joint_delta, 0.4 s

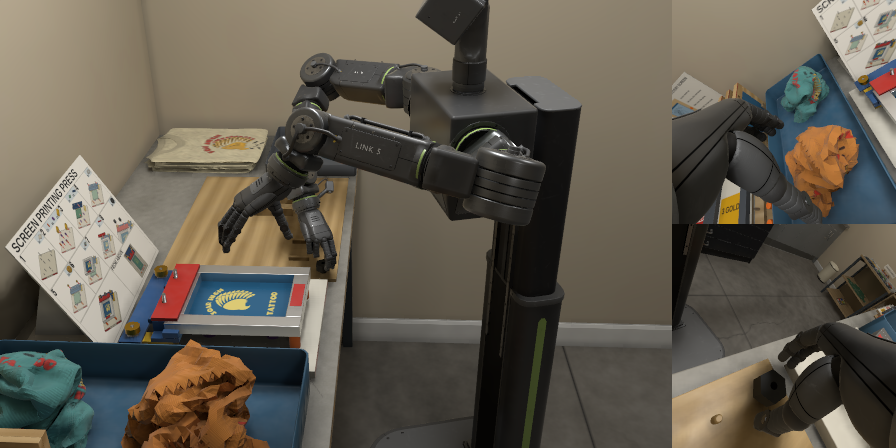R joints 87 57 -123 122 104 -35 -59, 326 -137 45, -1 0 -100, -26 97 0, 57, tips 12 4 105, 20 73 105, 5 74 106, -8 34 55, -18 33 50. L joints 143 65 -127 115 87 -67 49, 501 285 360, 0 0 -100, -100 0 0, 81, tips 13 10 103, 18 -89 104, 3 -90 105, -11 -90 102, -24 -88 86. Torso joints 790. Base. Camera 568 1341 962, -16 -86 -48, -98 19 -2

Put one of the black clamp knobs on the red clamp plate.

R477492501482498513485486t500507500i500492500m500492500r500500500l500500500 L500500500501500500500500 B500500500
